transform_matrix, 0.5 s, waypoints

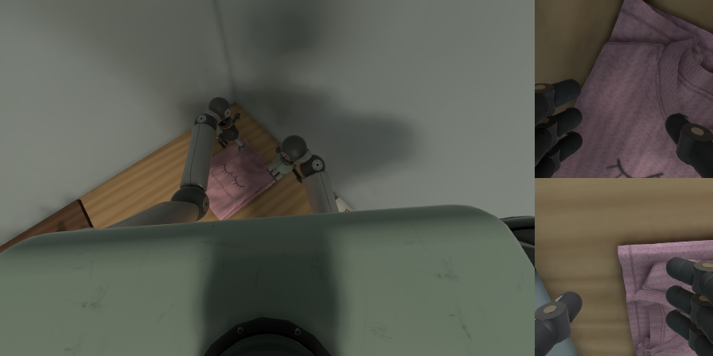R 449 -91 113, 20 5 -98, -57 82 -8, 64, tips 0 -42 145, 23 40 146, 0 40 146, -23 40 146. L 606 123 77, 1 -3 -100, -56 -83 2, 63, tips 0 41 145, 23 -40 147, 0 -40 146, -23 -40 147. Base. Head -4 66. Camera 114 -4 787, 40 -3 -91, -7 -100 0
right matrix: -0.798 -0.567 0.204 0.449 -0.570 0.820 0.050 -0.091 -0.196 -0.077 -0.978 0.113; gripper: 0.064; thumb: 0.000 -0.042 0.145; index: 0.023 0.040 0.146; middle: 0.000 0.040 0.146; ring: -0.023 0.040 0.146
left matrix: 0.827 -0.562 0.013 0.606 -0.561 -0.827 -0.027 0.123 0.026 0.015 -1.000 0.077; gripper: 0.063; thumb: 0.000 0.041 0.145; index: 0.023 -0.040 0.147; middle: 0.000 -0.040 0.146; ring: -0.023 -0.040 0.147
base: 0.000 0.000 0.000
head: -0.070 1.151

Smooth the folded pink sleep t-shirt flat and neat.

right matrix: -0.798 -0.567 0.204 0.450 -0.571 0.820 0.050 -0.091 -0.196 -0.077 -0.978 0.113; thumb: 0.000 -0.043 0.145; index: 0.023 0.040 0.147
left matrix: 0.660 -0.751 -0.026 0.600 -0.751 -0.659 -0.029 0.118 0.005 0.038 -0.999 0.068; gripper: 0.064; thumb: 0.000 0.042 0.145
head: -0.073 1.150
